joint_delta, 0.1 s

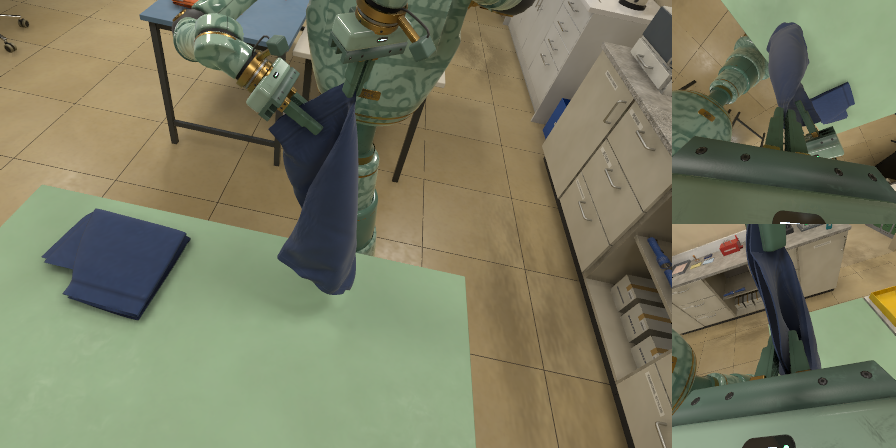R joints 49 36 -38 96 125 -86 -20, 478 -88 1317, 6 86 -51, 100 -8 -1, 14. L joints 105 -4 -89 45 156 -125 137, 493 -34 1411, -15 -13 -98, 65 -76 0, 4. Torso joints 594. Base. Camera 1115 -17 1756, -68 0 -74, -15 98 14

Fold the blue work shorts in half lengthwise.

R494503502497502499492500 L501500500499502498500496 B500500500
